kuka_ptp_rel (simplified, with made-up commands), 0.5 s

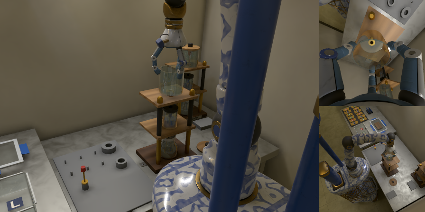R joints 10 6 -2 103 0 72 -9, 439 -85 372, 0 -1 -100, 100 -6 0, 80, tips 0 -49 146, 42 24 146, -41 24 146. Torso joints 579. Base. Camera -299 462 676, 75 -51 -43, -55 -84 3

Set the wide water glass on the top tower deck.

PTP_REL {A1 -0.04, A2 0.50, A3 0.01, A4 1.81, A5 0.01, A6 -2.31, A7 0.04}
GRIP(65.6)
